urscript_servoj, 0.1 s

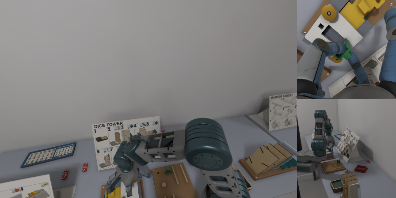R joints 13 -104 24 109 -1 44 65, 209 353 100, -2 7 -100, 89 45 1, 10, tips 0 -14 157, 97 0 155, 0 15 157, -109 0 151. Torso joints 591. Base. Camera 24 188 778, 78 23 -58, 29 -96 0
servoj([0.2293, -1.8166, 0.4116, 1.8957, -0.0228, 0.7685, 1.1308])
rq_move(239)
set_thumb([0.000, -0.014, 0.157])
set_index([0.097, 0.000, 0.155])
set_middle([0.000, 0.015, 0.157])
set_ring([-0.109, 0.000, 0.151])
set_torso([0.591])
set_base([0.000, 0.000, 0.0000])

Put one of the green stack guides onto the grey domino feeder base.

servoj([0.2282, -1.8161, 0.4129, 1.8956, -0.0216, 0.7688, 1.1277])
rq_move(255)
set_thumb([0.000, 0.000, 0.150])
set_index([0.098, 0.000, 0.155])
set_middle([0.000, -0.008, 0.144])
set_ring([-0.109, 0.000, 0.150])
